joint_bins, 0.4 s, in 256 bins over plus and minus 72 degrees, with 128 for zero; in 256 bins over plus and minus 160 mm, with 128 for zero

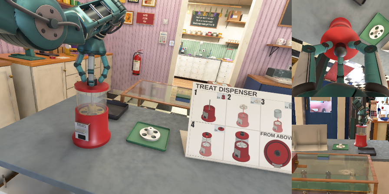R joints 1 60 51 43 -109 101, 646 66 246, 0 0 -100, 7 -100 0, 47, tips 0 -32 153, 27 16 152, -28 16 152. Torso joints 777. Base. Camera 184 -288 410, 90 28 -35, 34 -93 12

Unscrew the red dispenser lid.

125 112 164 103 152 195 74 128 132 127 126 126 128 131 127 128 128 128 128 128
